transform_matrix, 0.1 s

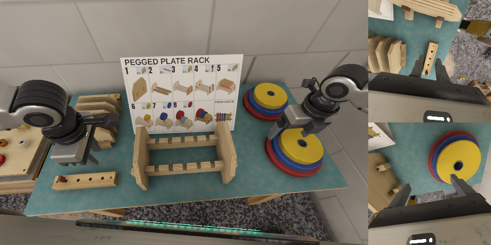R 383 -301 158, 0 0 -100, 15 -99 0, 100. L 263 256 185, -1 5 -100, -99 -15 0, 29. Base. Head 4 56. Camera 111 5 594, 56 4 -83, 7 -100 0
right matrix: 0.989 0.147 0.002 0.383 0.147 -0.989 0.002 -0.301 0.002 -0.002 -1.000 0.158; gripper: 0.100
left matrix: 0.150 -0.989 -0.010 0.263 -0.987 -0.151 0.050 0.256 -0.051 0.002 -0.999 0.185; gripper: 0.029
base: 0.000 0.000 0.000
head: 0.069 0.979

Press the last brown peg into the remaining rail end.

right matrix: 0.989 0.146 0.002 0.383 0.146 -0.989 0.001 -0.301 0.002 -0.001 -1.000 0.158
left matrix: 0.150 -0.989 -0.010 0.250 -0.987 -0.151 0.049 0.302 -0.050 0.003 -0.999 0.163
head: 0.069 0.977
